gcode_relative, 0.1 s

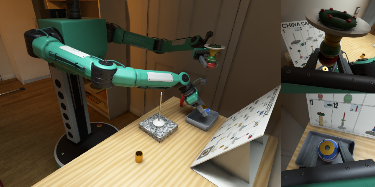R 848 78 72, 68 15 -71, 22 -97 0, 52. L 816 146 294, 54 -79 -30, -83 -56 1, 45. Base. Camera 911 -691 541, -44 76 -48, 86 51 2

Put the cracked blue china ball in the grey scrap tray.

T1 G91 G1 X0.0 Y0.3 Z-11.6 A0.0 B0.0 C0.0 S42.3
T2 G91 G1 X0.0 Y0.0 Z0.0 A0.0 B0.0 C0.0 S35.0
